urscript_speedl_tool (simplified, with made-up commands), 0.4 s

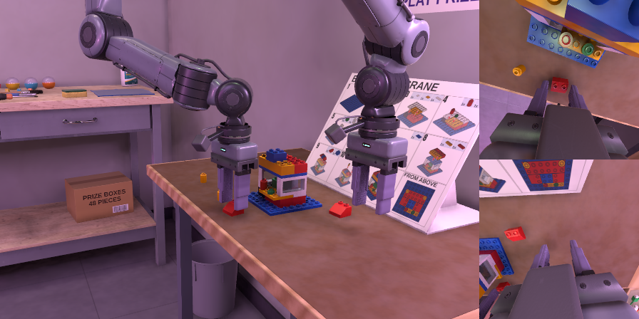R 238 270 741, 0 100 0, 55 0 -83, 43. L -10 304 843, 0 100 0, 59 0 -81, 42. Base. Camera 332, 0 25 97, 100 -1 0

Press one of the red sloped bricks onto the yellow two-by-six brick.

right: speedl(in_tool([0.000, 0.000, 0.000, 0.00, 0.00, 0.00]), a=5)
right: rq_move(138)
left: speedl(in_tool([0.002, 0.000, 0.014, 0.00, 0.00, 0.00]), a=5)
left: rq_move(194)
set_base([0.000, 0.000, 0.000])
